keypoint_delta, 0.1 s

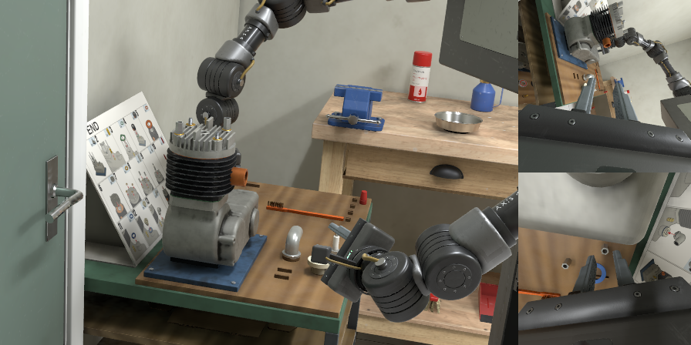R -54 669 1841, 1 100 0, -98 1 -18, 28. L 152 512 1263, -35 9 93, 47 -84 26, 30. Base. Camera 1542, 2 31 95, 100 -8 0

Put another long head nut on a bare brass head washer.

R500505500 L500500500 B500500500
